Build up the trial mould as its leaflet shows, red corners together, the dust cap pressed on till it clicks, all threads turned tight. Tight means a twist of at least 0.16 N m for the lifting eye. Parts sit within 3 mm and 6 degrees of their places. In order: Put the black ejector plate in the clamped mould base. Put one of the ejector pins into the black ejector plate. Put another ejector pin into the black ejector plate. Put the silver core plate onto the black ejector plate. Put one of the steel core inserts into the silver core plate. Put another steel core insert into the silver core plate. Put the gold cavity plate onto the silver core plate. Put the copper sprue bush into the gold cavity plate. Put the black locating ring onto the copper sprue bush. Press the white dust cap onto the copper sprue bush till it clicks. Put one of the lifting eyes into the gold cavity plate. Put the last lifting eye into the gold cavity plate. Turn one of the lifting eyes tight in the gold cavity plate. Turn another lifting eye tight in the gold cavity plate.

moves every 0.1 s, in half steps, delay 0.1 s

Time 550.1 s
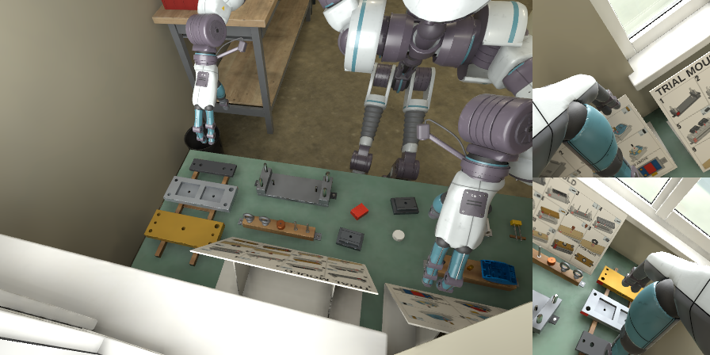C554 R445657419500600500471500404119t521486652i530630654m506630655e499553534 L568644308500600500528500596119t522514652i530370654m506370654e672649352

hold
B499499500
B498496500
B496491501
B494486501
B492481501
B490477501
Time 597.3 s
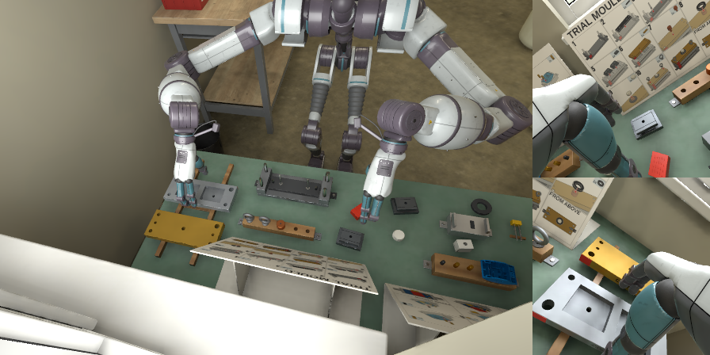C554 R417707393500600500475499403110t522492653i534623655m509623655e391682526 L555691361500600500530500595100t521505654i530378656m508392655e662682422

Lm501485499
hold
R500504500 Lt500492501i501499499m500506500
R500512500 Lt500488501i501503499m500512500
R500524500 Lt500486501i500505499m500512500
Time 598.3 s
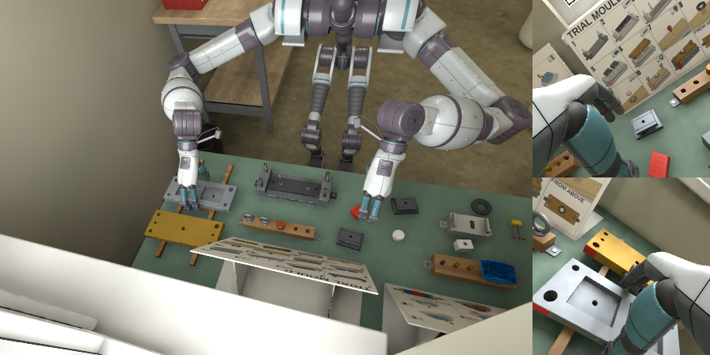C554 R417716393500600500475500403107t522494654i534622655m509622655e391685527 L554691361500600500530500595079t521490653i533389655m509393654e662682422

R500500500t500506501i500497501m500497500 Lt500496500i500511500m500505500
Rt500499500i500500499m500499500 Lt500497500i500505500m500505500
Rt500501499i500497499m500497499 Lt500498500i500505500m500504500
Rt500500499i500498499m500496500 Lt500497500i500504500
Ri500495500m500495500 Lt500497500i500503500
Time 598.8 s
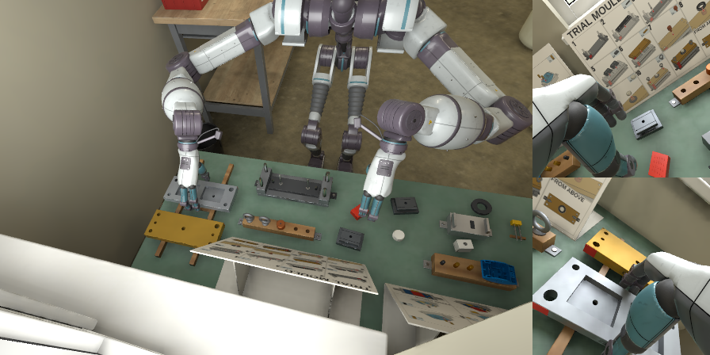C554 R417716393500600500475500403104t521495654i534620654m509619654e391685527 L555691361500600500530500595059t521482653i533401654m509403654e662682422

Rt500503499i500494500m500495500 Lt500501500i500501500
Rt500504500i500494500m500495500 Lt500499500i500501500m500501500
Rt500504500i500499500m500501500 Lm500499500
Rt500505500m500501500 Lt500499500
R500500503t500505500 Lm500499500
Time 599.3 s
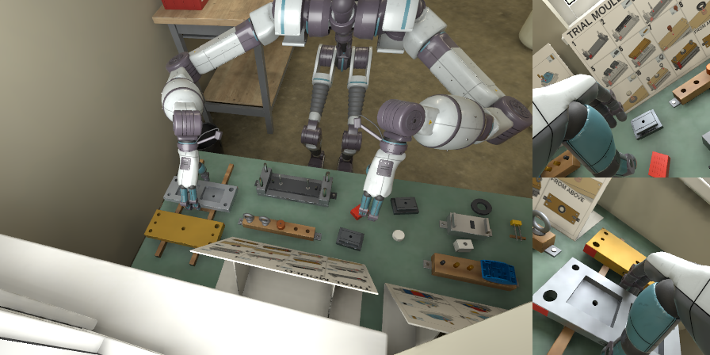C554 R417716393500600500475500403095t521500653i534615654m509616654e391685527 L555691361500600500530500595056t521480653i533404655m509404654e663682422

Rt500502500i500497500m500498500
Rt500511501i499491501m500492500
Rt500521501i499486501m500487500
Rt501526500i499484501m500486499
Rt501527499i499484500m500486499
hold
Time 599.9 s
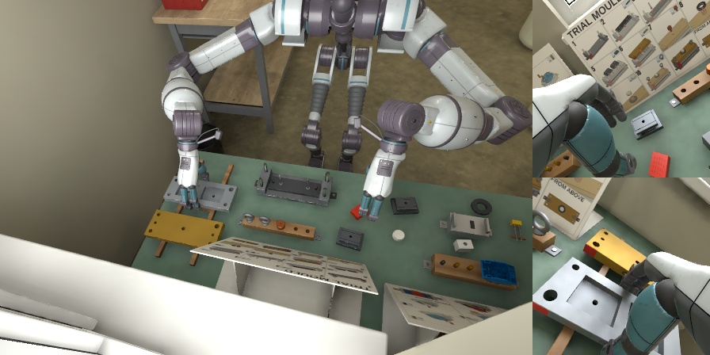C554 R417716393500600500475500403090t522504654i534614654m509614655e391685527 L555691361500600500530500595056t521480653i533404655m509403654e663682422

hold
Ri499484501m499486499
hold
R500494500
R501484502
R508462501
R521434500500500500500
R543408500
R559396504
R568410505e506480455
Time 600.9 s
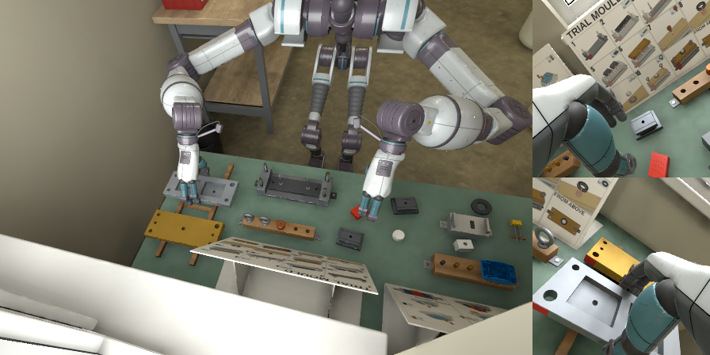C554 R421706394500600500475500403090t522503654i534614655m509614655e391683524 L554691361500600500530500595056t521480653i533404655m509403654e662682422

R569432503e509486455
R582460503e513498454
R599476504e519508446
R609488506e524512442
R607490505e527514440
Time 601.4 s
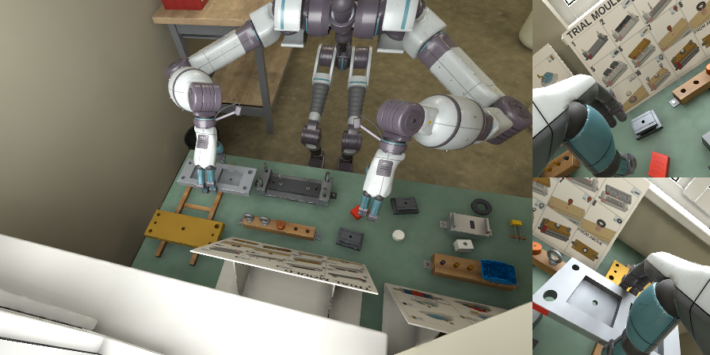C554 R441693394500600500475500403090t521503653i534614655m509614655e394682513 L554691361500600500530500595056t521480653i533404655m509403654e662682422

R605490505e530514440
R600492506e533514437
R600492506e536512434
R603492506e539510432
R605490505e543510431
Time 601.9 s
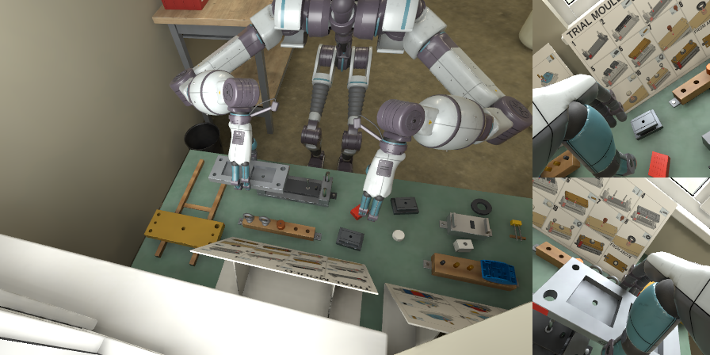C554 R467692395500600500475500403090t522503653i534614655m509614655e402686498 L554692361500600500530500595056t521480653i533404655m509403654e662682422

R603492506e547510430
R602492504e552508429
R600494506e549494431
R582498503e529476448
R556506504e516478467
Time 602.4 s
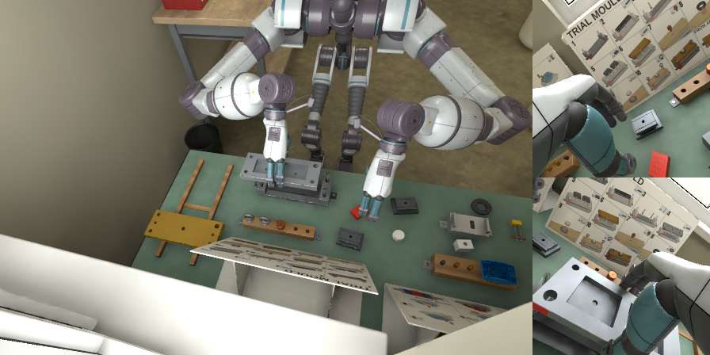C554 R493692396500600500475500403090t522503653i534614655m509614655e414688480 L554691361500600500530500595056t521480653i533404655m509403654e662682422

R527506503e507492486
R510504502e503502497
R500500500e497500503
hold
Rt499527499m500487499
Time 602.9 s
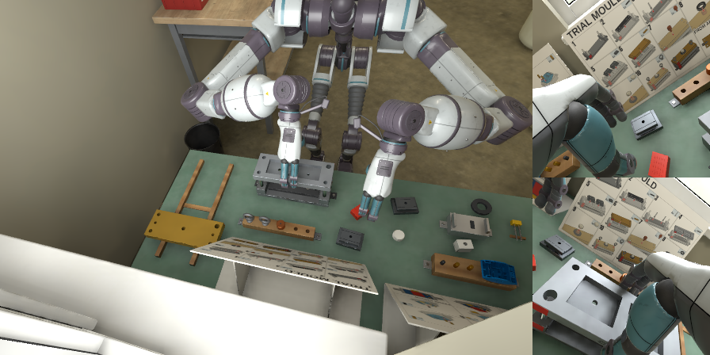C554 R501695396500600500475500403090t522503653i534614655m509614655e416686476 L554691361500600500530500595056t521480653i533404655m509403654e662682422

hold
hold
hold
R500492503
hold
R500492503
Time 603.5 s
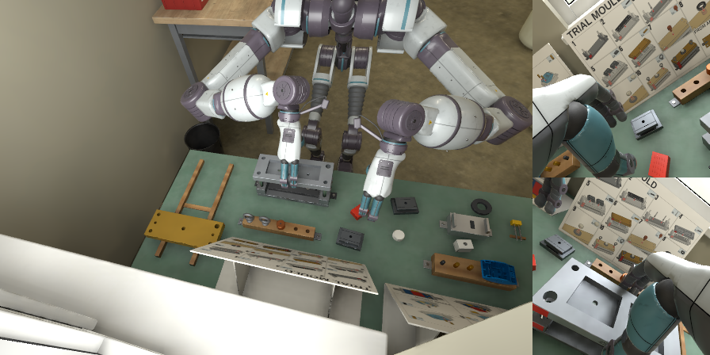C554 R501695396500600500475500403090t520503653i534613655m509614655e416686476 L554691361500600500530500595056t521480653i533404655m509403654e662682422

hold
Rt502527499i499485500
hold
R501496502
R501502502500502500500
R503508500
R500510500
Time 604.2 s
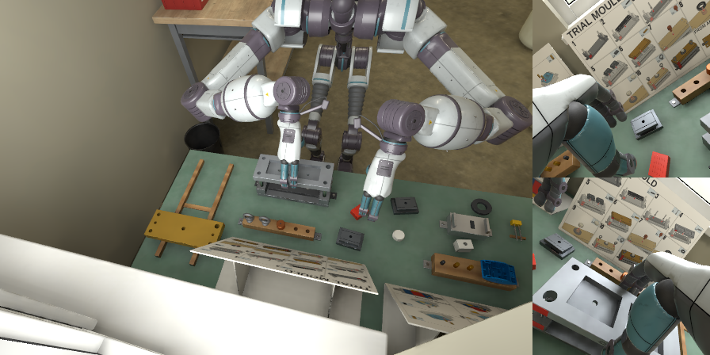C554 R501696396500600500474500403090t521503653i534613655m509614655e416686476 L554691361500600500530500595056t521480653i533404655m509403654e662682422

R500510500
R500512503
R501514502
R501520502
R501524502
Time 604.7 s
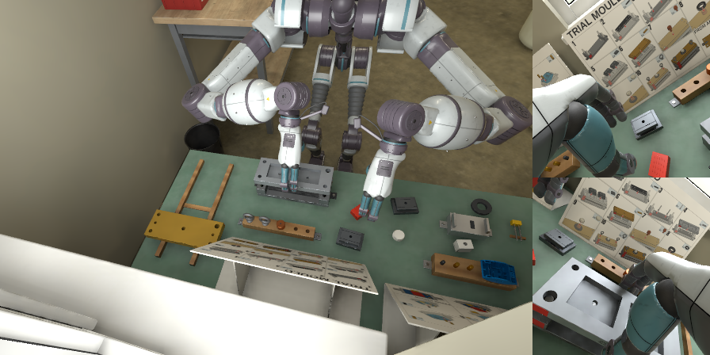C554 R501701396500600500474500403090t521503653i534614655m509614655e416689478 L554691361500600500530500595056t521480653i533404655m509403654e662682422

R501524502
R500522503
R500516503
R501510502e498502504
Re498498501
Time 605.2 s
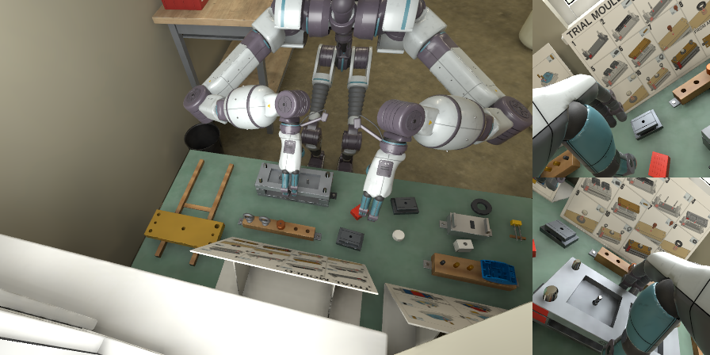C554 R501708396500600500474500403090t521503653i534614655m509614655e416693480 L554691361500600500530500595056t521480653i533404655m509403654e662682422

hold
hold
Rt502522500i499488501m499489499 L480526477498502501500
R500498503t501508501i500496501m500496500 L462554453496504501500
Rt500499500i501500500m501500500 L450572440496506501500
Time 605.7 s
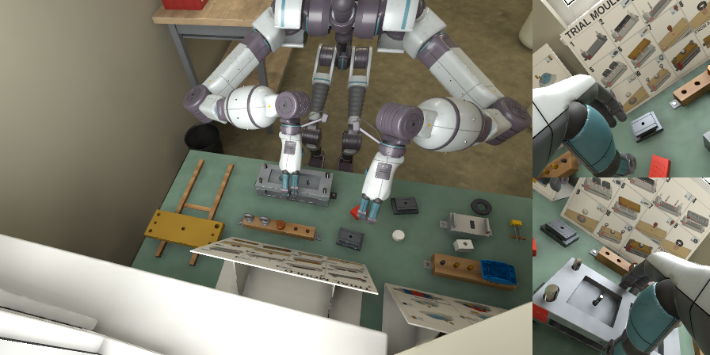C554 R501708396500600500474500403090t521503653i534614655m509614655e415693481 L552695358499600499531501595056t521480653i533404655m509403654e662683422

Ri500500499m500501500 L453568440494506502500
Rt500499500i500501500 L462560453
R501500502m500501500 L472550468496504501500e482518497
Rt500498500i500502500m500502500 L487532482
R501496502t500494500i499506500m500506500 L495518494
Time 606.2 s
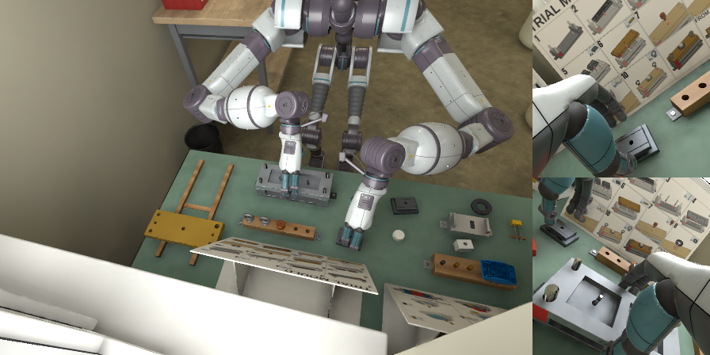C554 R501708396500600500474500403095t521501653i534616655m509617655e415693481 L543710347499600497535503594056t521480653i533404655m509403654e652690420

R500478500t500493500i499507500m500507500
R497456500t500498500i500501500m500501500 L500500500
R486440499t500498500i500501500m500501500e495466488
R469436498t500498500m500501500e485460497
R438448496e467464523
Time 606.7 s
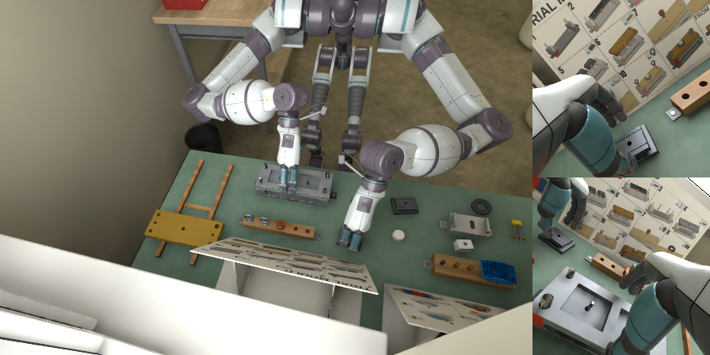C554 R499699396500600500474500403107t521495653i534622654m509622655e415689479 L542711346499600496535504594056t521480653i533404655m509403654e652691420

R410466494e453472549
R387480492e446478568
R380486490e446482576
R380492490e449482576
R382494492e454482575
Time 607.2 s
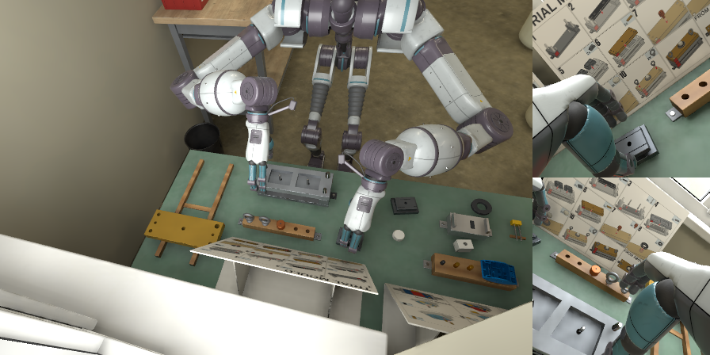C554 R474692395500600500474500403110t521493653i534623654m510623655e404682491 L542711346499600496535504594056t521480653i533404655m509403654e652691420

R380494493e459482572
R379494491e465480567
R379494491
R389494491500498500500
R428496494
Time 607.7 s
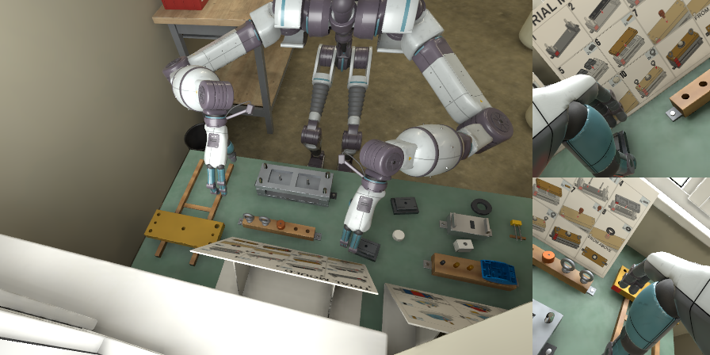C554 R444691393500600500475500403110t521493653i534623654m510623655e394677509 L542711346499600496535504594056t521480653i533404655m509403654e653691420

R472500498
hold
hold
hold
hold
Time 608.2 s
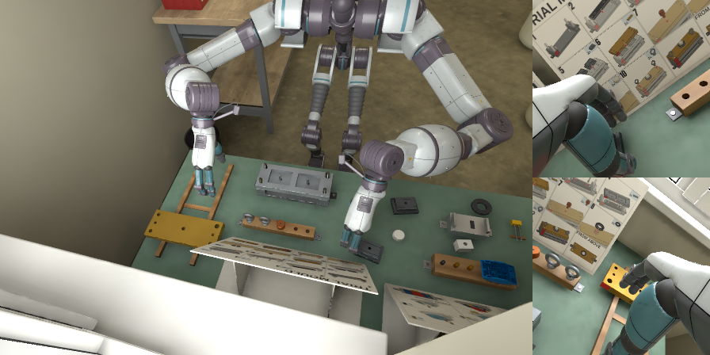C554 R438690392500600500475500403110t521493653i534623654m510623655e393677513 L542711346499600496535504594056t521480653i533404655m509403654e653691420

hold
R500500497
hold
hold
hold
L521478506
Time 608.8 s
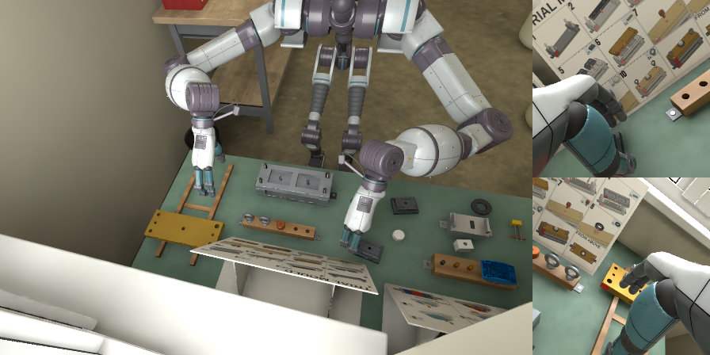C554 R438690392500600500475500403110t521493653i534623654m510623655e393677513 L542711346499600496535504594056t521480653i533404655m509403654e652691420

L543456510
R501500502 L556440512
L554442514
L555442511
L549448511e539468511
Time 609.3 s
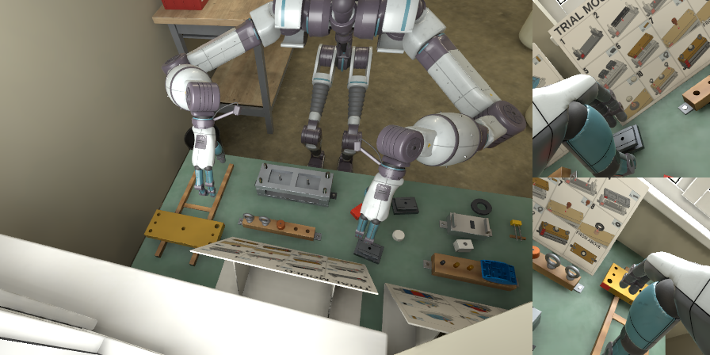C554 R438690392500600500475500403110t521493653i534623654m510623655e393677513 L553700349498600496535505594056t521480653i533404655m509403654e660687422

L532466507
L514486504
hold
hold
hold
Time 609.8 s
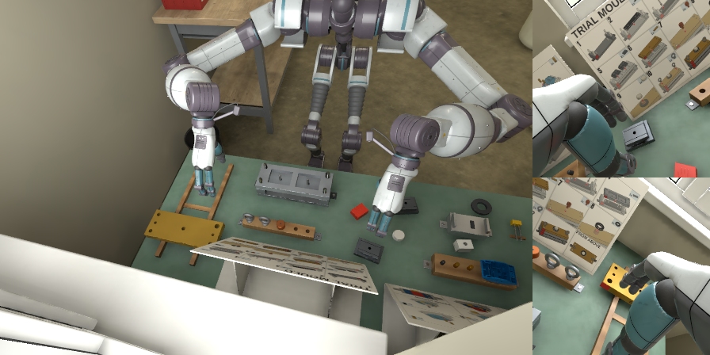C554 R438691392500600500475500403110t521493653i534623654m510623655e393677513 L559694350499600496535504594056t521480653i533404655m509403654e666683424

hold
L497504497500490500500t500504500i500496500m500497500
L496508493500478500500t500507500i500492500m500493500
L495510491500472500500t500507500m500493500
L498510491500472500500
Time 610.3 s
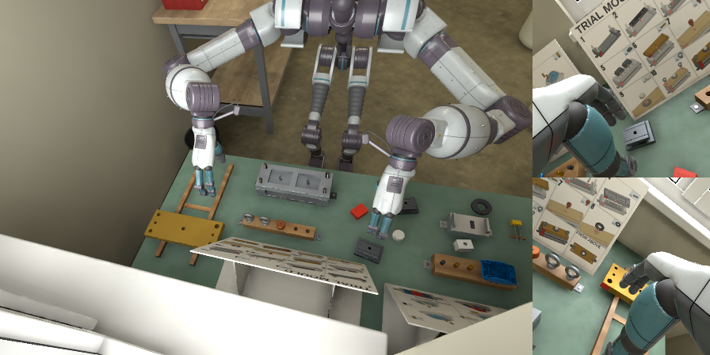C554 R438690392500600500475500403110t521493653i534623654m510623655e393677513 L558695349499600496526504597066t521485653i533399655m509399654e664683423

L498508491500474500500
L498508491499474498500
L498508491499472498500
L496510493499472498500
L496512493500474500500
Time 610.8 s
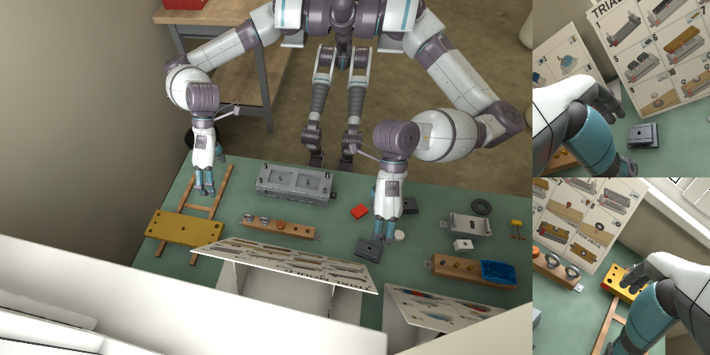C554 R438691392500600500475500403110t521493653i534623654m510623655e393677513 L558697347499600496502504600071t521488653i533396655m509396654e658685420

L498510491502474499500
L498510491502474499500e473498487
L495508491499472498500
L496510490499472498500
L496510493500474500500
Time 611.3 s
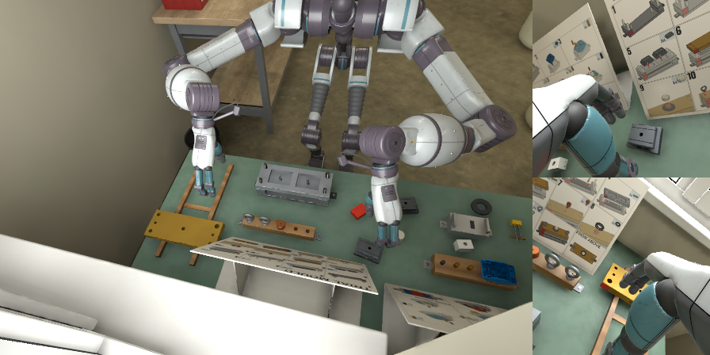C554 R438690392500600500475500403110t521493653i534623654m510623655e393677513 L557699345500600495478504597071t521488653i533396655m509396654e651686417

L498510491502474499500
L498510491500474497500
L496510493499472498500
L495510491500472500500
L495510491500470500500e467492486
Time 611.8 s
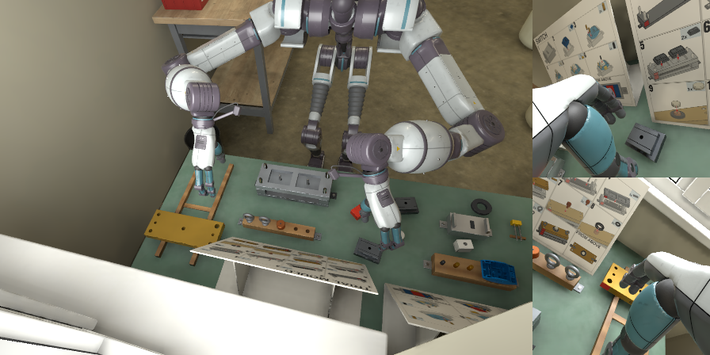C554 R438691392500600500475500403110t521493653i534623654m510623655e393677513 L557702343501600496455504589071t521488653i533396655m509396654e643688415

L495512488502468499500e479454479
L495512488500464497500e491412471
L497512487502460499500e489394469
L497512487500462500500e483404475
L498512489500464500500e474420480
